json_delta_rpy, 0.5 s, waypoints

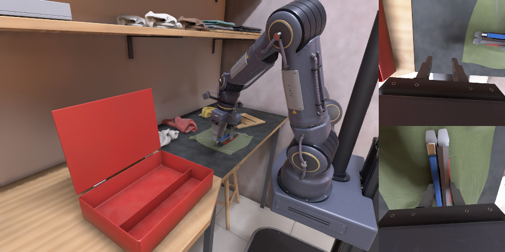R 431 -74 26, 0 0 -100, -100 10 0, 33. L 389 129 114, 17 -1 -98, -8 -100 0, 41. Base. Camera 57 845 471, 51 -77 -38, -83 -56 2

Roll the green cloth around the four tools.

{"right": {"position": {"x": -0.1, "y": -0.2, "z": 0.3}, "grip": 0.42}, "left": {"position": {"x": 0.1, "y": 0.0, "z": -0.1}, "rotation": {"roll": 0.0, "pitch": 0.1, "yaw": 0.0}}, "base": {"forward": 0.0, "left": -0.2, "turn_left": 0.0}}
